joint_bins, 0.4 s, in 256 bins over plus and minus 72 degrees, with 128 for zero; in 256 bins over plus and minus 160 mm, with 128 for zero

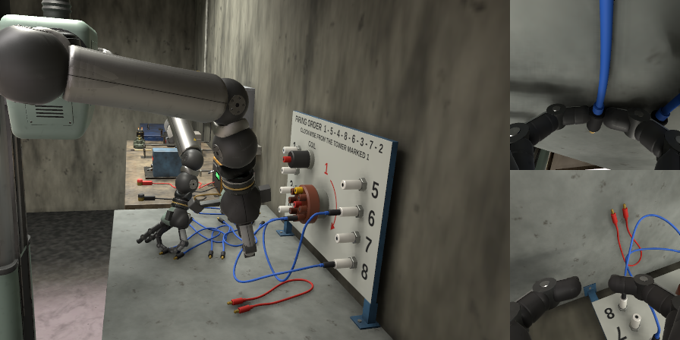R joints 93 91 -101 110 -63 12 23, 443 -427 257, 21 34 -92, -1 94 35, 24, tips 0 -22 129, 23 100 131, 0 20 130, -23 100 131. L joints 72 31 -126 97 -39 3 -72, 334 110 2, -29 -28 -91, 72 -69 -2, 10, tips 0 16 128, 23 -106 126, 0 -11 130, -23 -101 130. Torso joints 927. Base. Camera 224 -1206 602, 28 93 -23, 96 -27 6

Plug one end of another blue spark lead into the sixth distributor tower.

128 128 128 128 128 128 128 48 128 128 128 128 128 128 128 128 128 128 128 128 128 128 128 128 128 128 128 0 128 121 124 128 131 130 128 138 120 128 133 132 128 128 128 128
